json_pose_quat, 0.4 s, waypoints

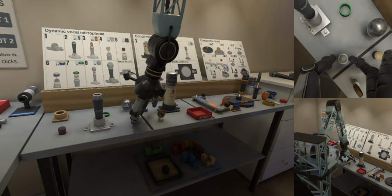R 636 46 32, 29 12 -95, 49 -87 4, 36, tips 0 -32 175, 30 120 162, 0 28 177, -30 123 158. Camera 208 376 293, 71 -62 -33, -65 -76 3
{"arm": {"position": [0.636, 0.046, 0.032], "rotation": [0.020, -0.954, -0.255, -0.158], "gripper": 0.036, "thumb": [0.000, -0.032, 0.175], "index": [0.030, 0.120, 0.162], "middle": [0.000, 0.028, 0.177], "ring": [-0.030, 0.123, 0.158]}}

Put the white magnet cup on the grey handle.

{"arm": {"position": [0.636, 0.045, 0.029], "rotation": [0.019, -0.954, -0.255, -0.159], "gripper": 0.040, "thumb": [0.000, -0.032, 0.176], "index": [0.030, 0.125, 0.157], "middle": [0.000, 0.029, 0.178], "ring": [-0.030, 0.124, 0.157]}}
